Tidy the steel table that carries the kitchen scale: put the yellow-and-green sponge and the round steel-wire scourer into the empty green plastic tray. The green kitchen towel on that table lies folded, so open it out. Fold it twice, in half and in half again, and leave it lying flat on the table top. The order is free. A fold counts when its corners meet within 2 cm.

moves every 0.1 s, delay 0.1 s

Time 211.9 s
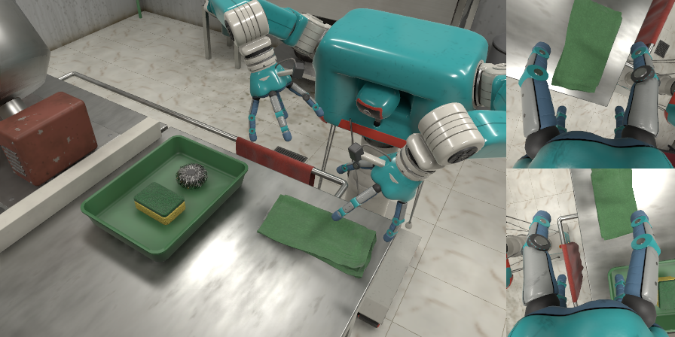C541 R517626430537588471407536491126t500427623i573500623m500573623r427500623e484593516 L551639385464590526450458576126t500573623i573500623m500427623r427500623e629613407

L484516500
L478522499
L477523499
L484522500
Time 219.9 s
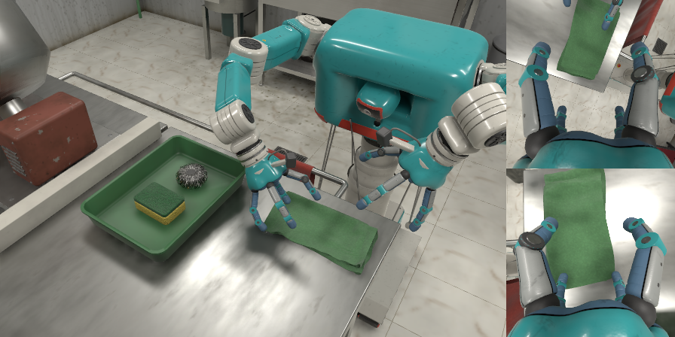C541 R518658399552577463415547478113t500437623i563500623m500563624r432500622e496621491 L559630383464590526450458576126t500573623i573500623m500427623r427500623e635609406

R503503504m500508498r497500499
R502503503501499499500r499500500
Rm500505498r501500500
Rm500503499r503500501
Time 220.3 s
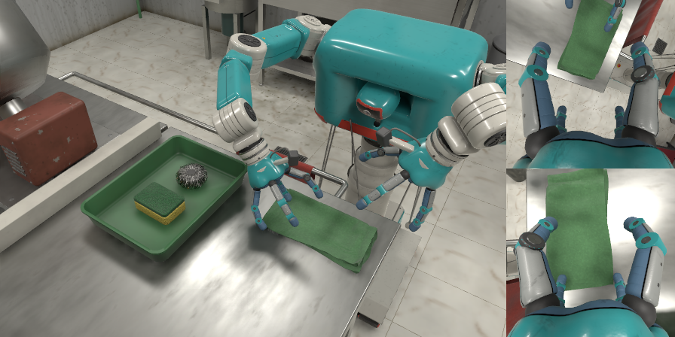C541 R519658400552577463415547477118t500436623i564500623m500567623r429500621e495620492 L559630383464590526450458576126t500573623i573500623m500427623r427500623e635609406

Rr504500501 L500499500
Rm500502499r504500501
Rm500501499r505500501
Rr505500501
Rm500501500
Rm500500501r503500501
hold
R501502502m500499500
R502496501m500499500r499500500
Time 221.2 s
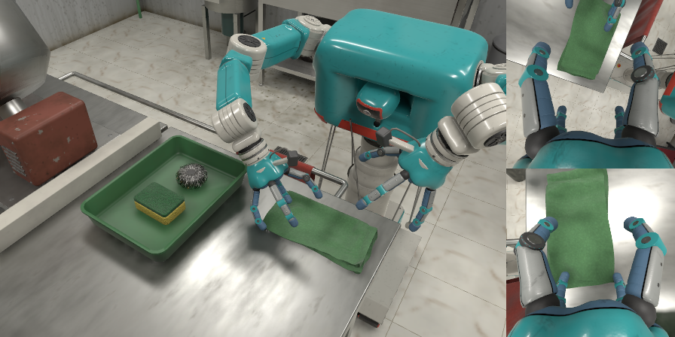C541 R519658400552577463415547477116t500436623i564500623m500566623r437500623e495620492 L559630383464590526450458576126t500573623i573500623m500427623r427500623e635609406

R501488502m500498500r499500500
R496474506
R490466513
R483465523
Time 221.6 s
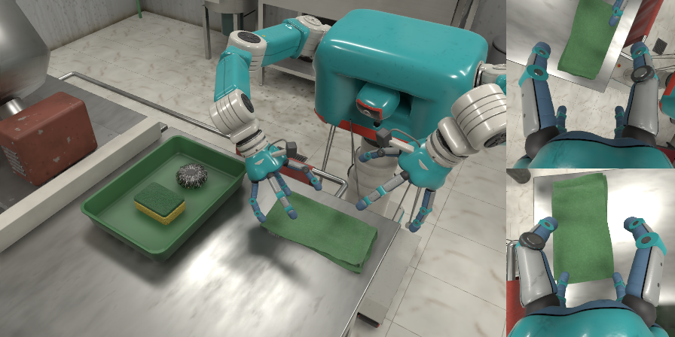C541 R517651401553577464415548478115t500436623i564500623m500565623r436500623e495618492 L559630383464590526450458576126t500573623i573500623m500427623r427500623e635609406

R479470529
R485482521
R495493508e495494508
R501498501500500500500
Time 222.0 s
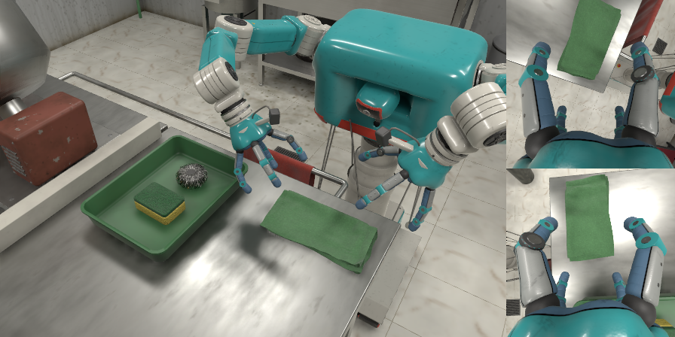C541 R511641410553577463415548478115t500436623i564500623m500564623r436500623e487612501 L559630383464590526450458576126t500573623i573500623m500427623r427500623e635609406

hold
hold
hold
hold
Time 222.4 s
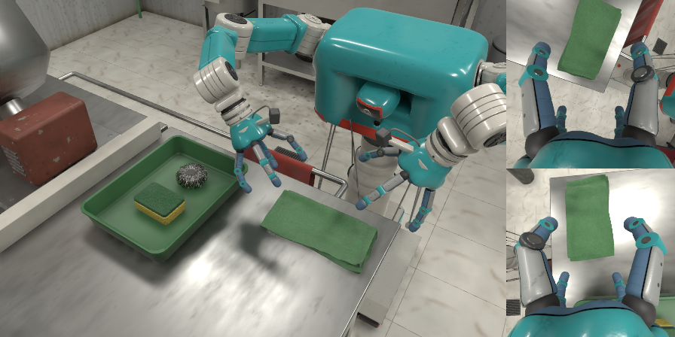C541 R511641410553577463415548478115t500436623i564500623m500564623r436500623e487611501 L559630383464590526450458576126t500573623i573500623m500427623r427500623e635609406

R501497505497498503500
R501495509495496507500
R501492513493494510500
R501491514491492512500
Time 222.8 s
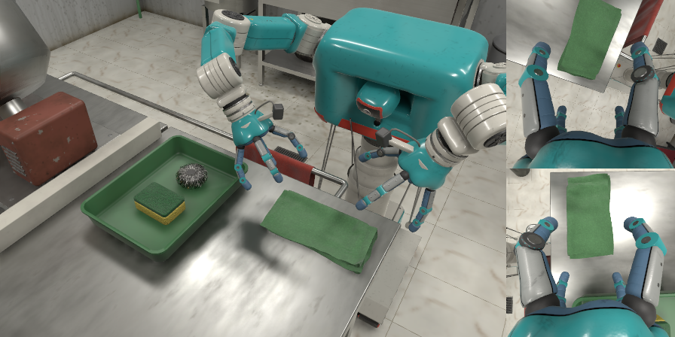C541 R511640412549578462413541472115t500436623i564500623m500564623r436500623e485609504 L559630383464590526450458576126t500573623i573500623m500427623r427500623e635609406

R500492516490491513500
R501491516490491513500
R501491517491491513500
R501491517491491513500e493488520
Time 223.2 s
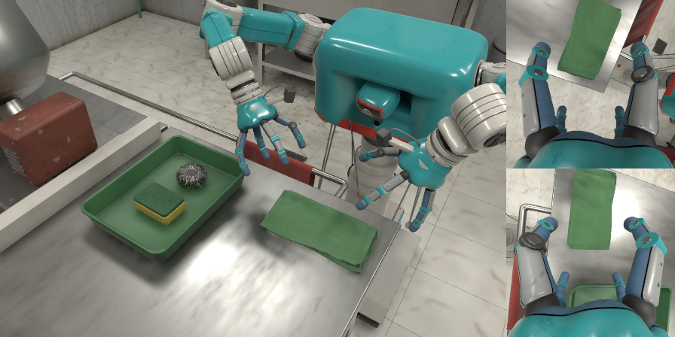C541 R511637418539581456412519457115t500436623i564500623m500564623r436500623e480604512 L559630383464590526450458576126t500573623i573500623m500427623r427500623e635609406

R501491516490491513500e494487521
R501492516490492513500
R501491516490492513500
R501492517490491513500
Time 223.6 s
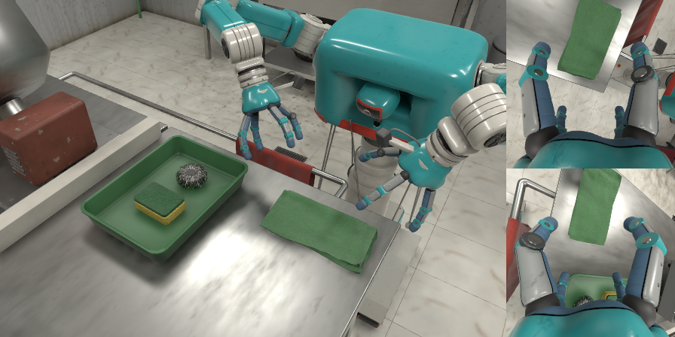C541 R511634425529580448417495445115t500436623i564500623m500564623r436500623e477599521 L559630383464590526450458576126t500573623i573500623m500427623r427500623e635609406

R501492516491491513500
R501492516491491513500
R501492516490491513500
R501492517490491513500
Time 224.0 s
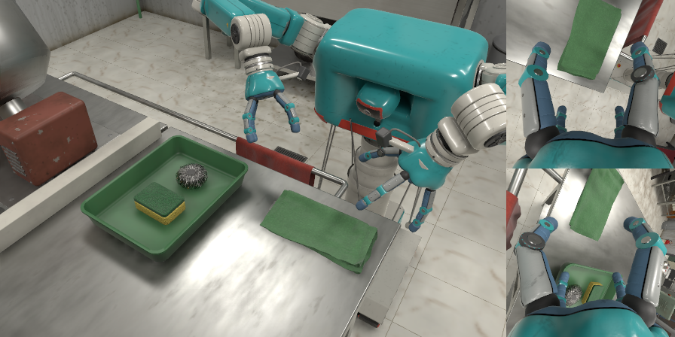C541 R511632431521577440428471437115t500436623i564500623m500564623r436500623e475597530 L559630383464590526450458576126t500573623i573500623m500427623r427500623e635609406

R500493516490492513500
R500495515491492513500
R500497513491491513500
R499499512490491513500e497499518
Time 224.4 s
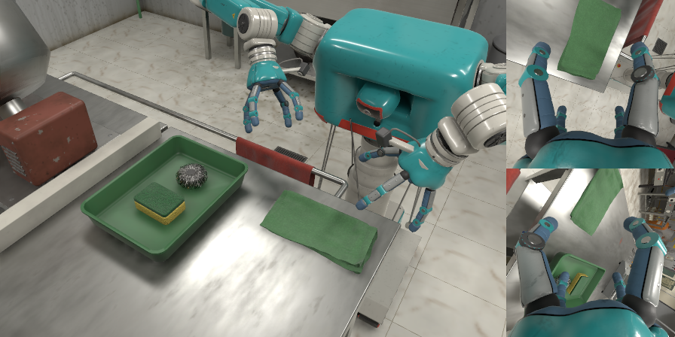C541 R510629438514572432444449435115t500436623i564500623m500564623r436500623e473596539 L559630383464590526450458576126t500573623i573500623m500427623r427500623e635609406

R498501512490492513500
R498502511490492513500
R498504510491491513500
R497505509491491513500
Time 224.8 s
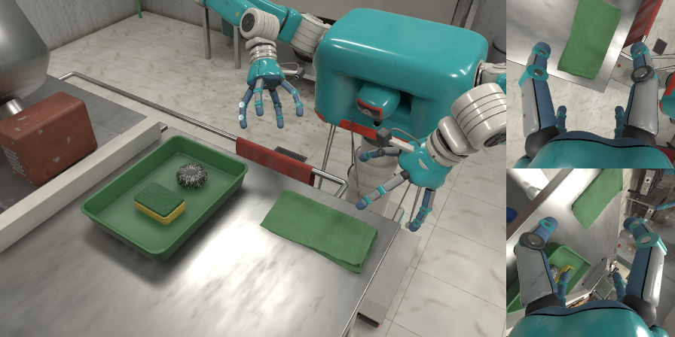C541 R509630442510563423465430438115t500436623i564500623m500564623r436500623e471596546 L559630383464590526450458576126t500573623i573500623m500427623r427500623e635609406

R497506509490491513500
R497508508490491513500
R496510507490492513500
R495511506490492513500
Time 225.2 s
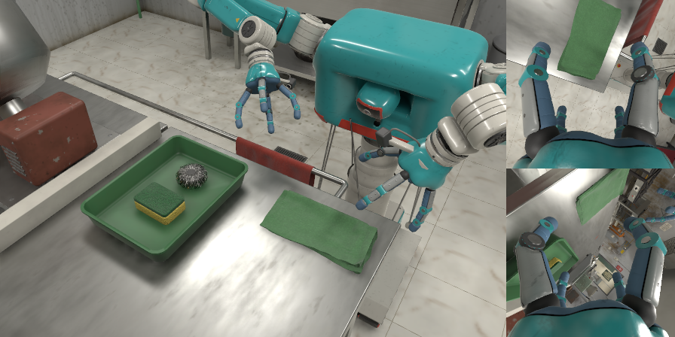C541 R507634445509553416488417446115t500436623i564500623m500564623r436500623e469600553 L559630383464590526450458576126t500573623i573500623m500427623r427500623e635609406

R496511506490491513500
R496511506491491513500
R496511506491492513500
R496511506490491513500
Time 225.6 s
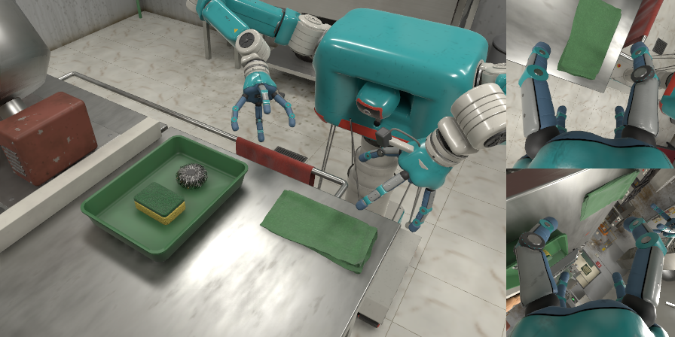C541 R505639447511543410511410458115t500436623i564500623m500564623r436500623e466605558 L559630383464590526450458576126t500573623i573500623m500427623r427500623e635609406

R495511506490491513500
R495511505490491513500
R496511505490492513500
R496510505490492512500
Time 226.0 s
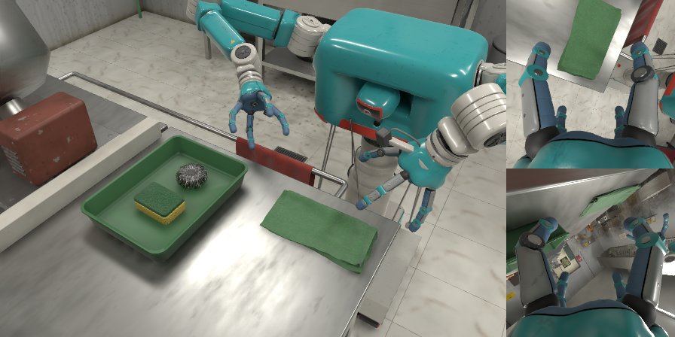C541 R503644449515532406533409474115t500436623i564500623m500564623r436500623e465612562 L559630383464590526450458576126t500573623i573500623m500427623r427500623e635609406

R497508505492493510500
R497505504494495508500
R499502502
hold
